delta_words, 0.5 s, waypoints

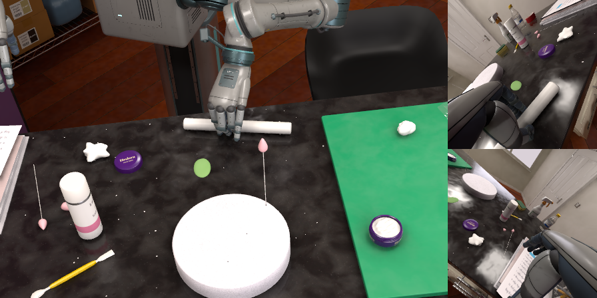R -488 746 1029, 0 100 0, 10 0 -99, 93, tips 15 -10 122, 21 103 119, 4 105 123, -13 105 119, -28 101 98. L -80 917 1003, 0 100 0, 38 0 92, 20, tips 16 -27 122, 21 -63 123, 4 -59 124, -12 -56 120, -28 -88 105. Camera 1834, -6 70 71, 100 9 0

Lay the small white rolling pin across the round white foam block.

R up 11 L up 11 close 15t500483495i500511498m501508497r500504498l500500500
